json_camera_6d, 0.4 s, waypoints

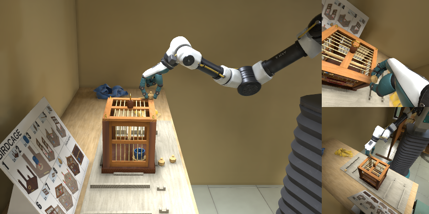R -39 -47 1221, -5 94 34, -98 -11 14, 17, tips 15 31 124, 24 64 125, 6 62 125, -10 41 57, -21 41 52. Base. Camera 621, 5 -94 -34
{"arm": {"position": [-0.039, -0.047, 1.221], "rotation": [-0.166, 0.327, -0.930, -0.985, -0.106, 0.138], "gripper": 0.017, "thumb": [0.015, 0.031, 0.124], "index": [0.024, 0.064, 0.125], "middle": [0.006, 0.062, 0.125], "ring": [-0.010, 0.041, 0.057], "little": [-0.021, 0.041, 0.052]}, "base": [0.000, 0.000, 0.000]}

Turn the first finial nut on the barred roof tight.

{"arm": {"position": [-0.040, -0.048, 1.221], "rotation": [-0.859, 0.136, -0.494, -0.510, -0.323, 0.797], "gripper": 0.002, "thumb": [0.017, 0.048, 0.119], "index": [0.022, 0.054, 0.122], "middle": [0.006, 0.055, 0.122], "ring": [-0.011, 0.044, 0.055], "little": [-0.021, 0.041, 0.051]}, "base": [0.000, 0.000, 0.000]}
